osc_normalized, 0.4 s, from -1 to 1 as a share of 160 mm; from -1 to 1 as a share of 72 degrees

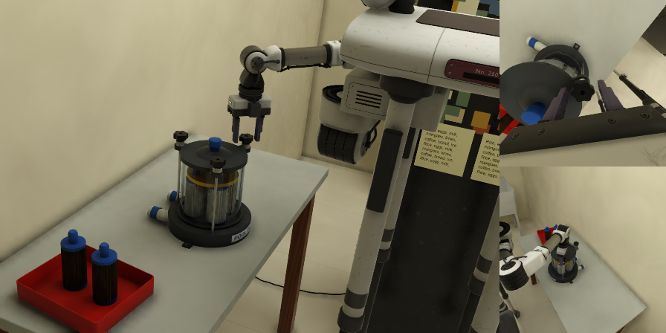R 543 -151 257, 0 0 -100, -70 -71 0, 55. Base. Camera -6 1224 880, 32 -84 -43, -91 -40 9

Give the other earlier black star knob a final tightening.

[0.001, 0.000, 0.025, 0.000, 0.000, 0.002, -0.01, 0.000, 0.000, 0.000]
